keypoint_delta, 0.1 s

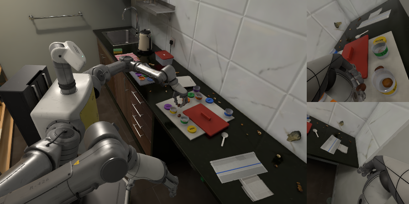R 12 539 297, 0 100 0, 100 0 0, 104, tips 9 -10 133, 25 112 135, 6 113 135, -11 113 131. L 205 802 1015, 1 100 0, -88 1 47, 15, tips 16 -35 134, 26 -67 136, 7 -66 135, -11 -45 65. Base. Camera 855, 2 61 79, 100 -4 0

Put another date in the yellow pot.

R500500500500500500500500500i500500500 L486460485516500495486500504t500495499i499502500m500502499r500500499 B500500500
